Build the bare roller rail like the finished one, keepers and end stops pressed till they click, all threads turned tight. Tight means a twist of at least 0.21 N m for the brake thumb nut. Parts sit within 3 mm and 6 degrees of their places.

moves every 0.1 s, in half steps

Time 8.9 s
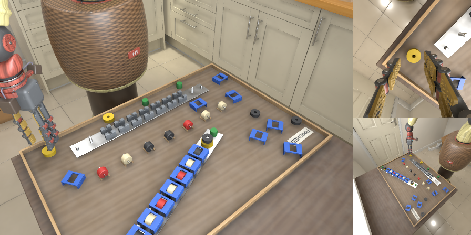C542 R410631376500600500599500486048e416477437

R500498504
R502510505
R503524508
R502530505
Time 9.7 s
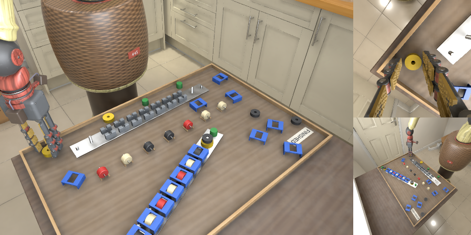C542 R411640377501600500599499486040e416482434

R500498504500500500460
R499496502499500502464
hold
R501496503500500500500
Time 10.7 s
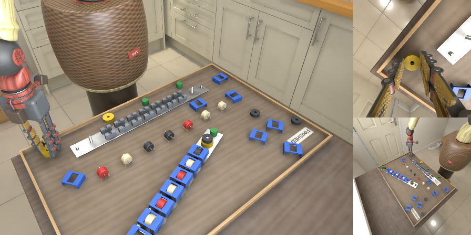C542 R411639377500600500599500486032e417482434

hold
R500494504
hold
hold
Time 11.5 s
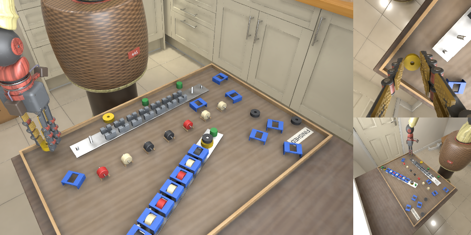C542 R413633378500600500598500482032e418478437

R554464517500522500500
R573478524500530500500
R582490528500534500500
R580494527501534498500
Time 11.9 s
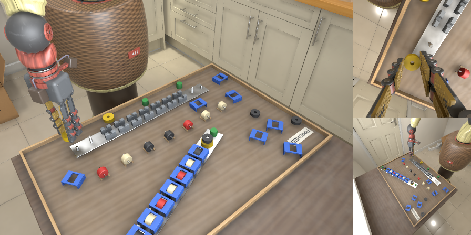C542 R429629383499600500592501460032e426473441

R565498522501528498500
R547500518501522498500
R530500512501514498500
R516498508501508498500
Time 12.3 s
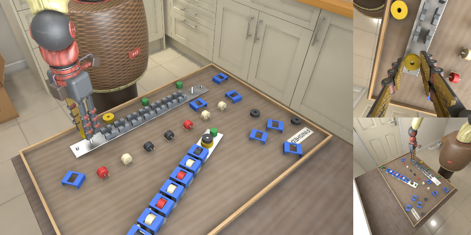C542 R438630385500600500585500448032e432472442

R506496505
hold
hold
hold
R500504500497500501500
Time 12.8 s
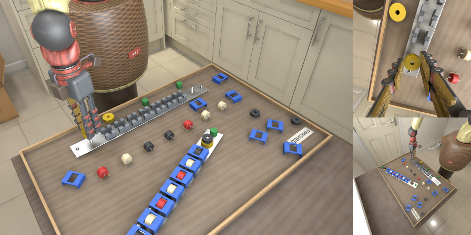C542 R439630385500600500585500447032e433472442

R504512497
R503518499
R501520503
R498520504
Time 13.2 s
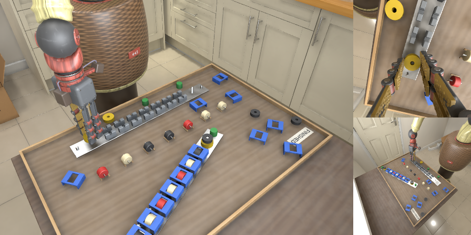C542 R439635385500600500585500447032e433475440

R498518504
R500514504
R501508503
hold
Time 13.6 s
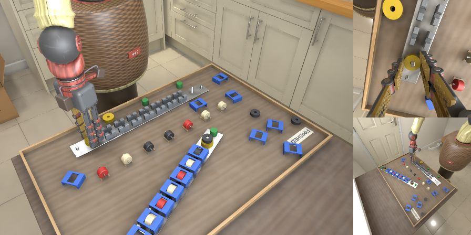C542 R439638385500600500585500447032e434478438

hold
hold
R498496504500500500511
hold
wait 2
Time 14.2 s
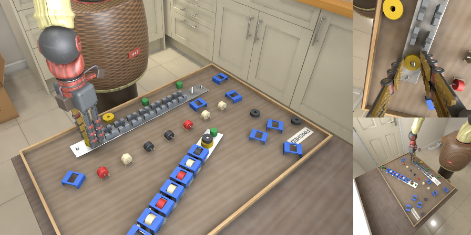C542 R439638385500600500585500447037e434478438

hold
hold
R501484503
R501462503
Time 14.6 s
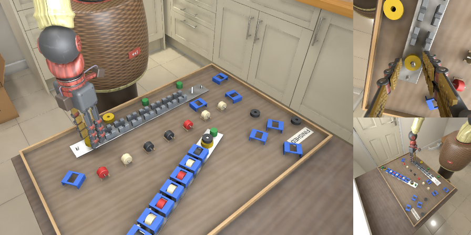C542 R439637385500600500585500447043e434477438

R509456504500490500500
R524470509500472500500
R546484515500448500500
R568490519500426500500
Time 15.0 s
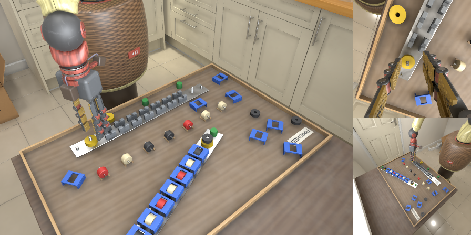C542 R445631387500600500594500466043e436473442

R591492523500406500500
R608494529500394500500
R616496531501388498500
R618496532501386498500
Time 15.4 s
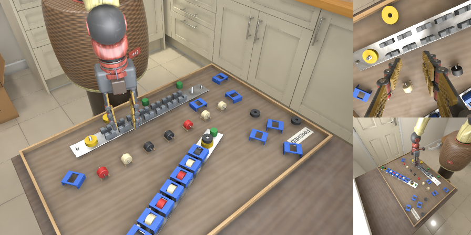C542 R467630392499600500591501541043e449472446

R618496532501384498500
R618496532501384498500
R617496533501386498500
R618496532501386498500
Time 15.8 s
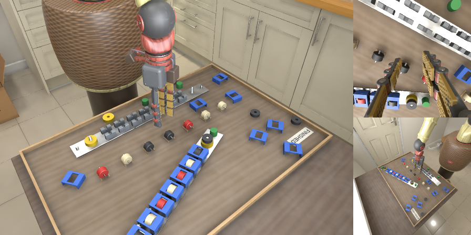C542 R493630398499600500528501596043e464474450

R618496532501384498500
R618498532501384498500
R618498532501386498500
R618498532501386498500
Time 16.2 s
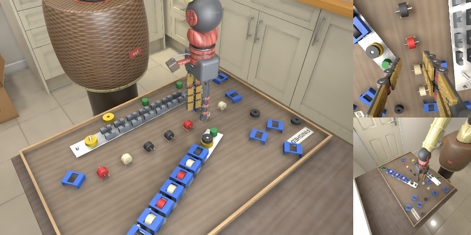C542 R519630405499600499445500583043e478478455

R617496529502384496500
R616496531502384496500
R610500530501390498500
R601504526501396498500
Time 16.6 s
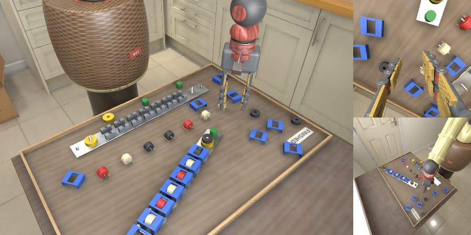C542 R545630412499600499401499513043e491484459

R581508521501410498500
R559510515501430498500
R540506510501452498500
R522504506501472498500
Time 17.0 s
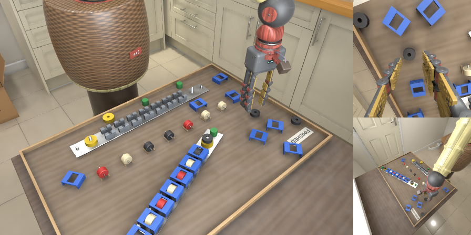C542 R560633415499600500409499459043e499490461

R510500502499486497500
hold
R498496499501500498500
hold
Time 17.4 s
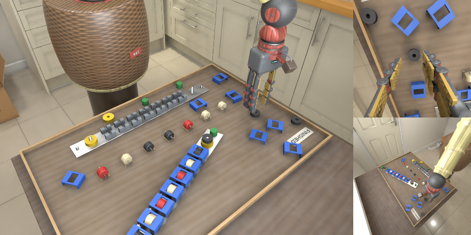C542 R561633416500600499411499453043e500491462

hold
R498496495500490500500
R498496490500482500500
R498496490501486498500
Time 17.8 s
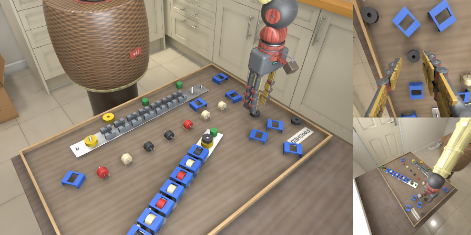C542 R561633415499600500415499448043e500491461

R499496493501492498500
hold
R496496498
hold
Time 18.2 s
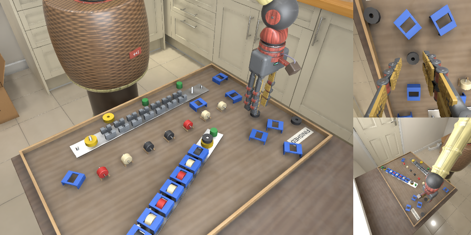C542 R562633414500600500417500445043e500492460

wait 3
R496496498
R495496497
hold
hold
